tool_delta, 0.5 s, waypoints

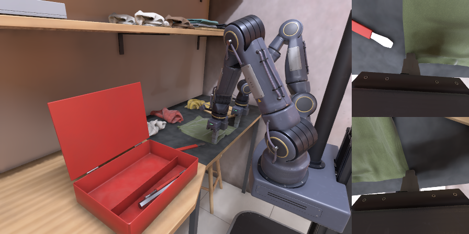R 352 457 1018, -5 100 4, 65 0 76, 0. L 195 457 835, -5 100 5, 65 0 76, 0. Base. Camera 471, 1 38 93, 100 -2 0

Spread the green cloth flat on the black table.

R623500450500493500501 L622479450500493500500 B500500500
